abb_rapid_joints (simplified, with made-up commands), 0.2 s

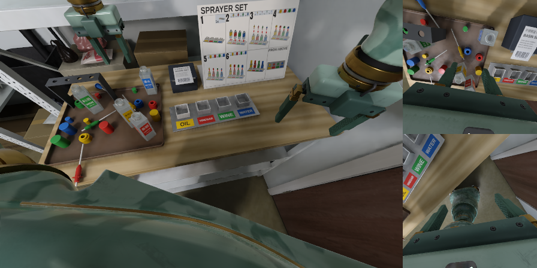R joints 121 43 -95 122 -107 109 -137, 397 -156 201, -1 0 -100, 0 -100 0, 110. L joints 132 68 -113 99 143 -117 94, 472 404 208, -1 -1 -100, 43 -90 0, 57. Torso joints 278. Base. Head 18 60. Camera 154 21 456, 48 15 -87, 31 -95 0
T_ROB_R: MoveAbsJ [120.6,42.8,-95.0,122.2,-107.2,109.5,-136.6], v10, fine, tool0;
T_ROB_R: g_MoveTo 110.0;
T_ROB_L: MoveAbsJ [132.4,67.5,-113.4,98.6,142.9,-117.3,94.2], v10, fine, tool0;
T_ROB_L: g_MoveTo 56.6;
Set_torso [278.3];
Set_base [0.0,0.0,0.0];
Set_head [18.0,59.9];

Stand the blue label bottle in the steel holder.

T_ROB_L: MoveAbsJ [125.2,60.3,-111.5,88.6,138.3,-110.7,88.4], v300, fine, tool0;
T_ROB_L: g_MoveTo 53.8;
Set_base [0.0,0.1,0.0];
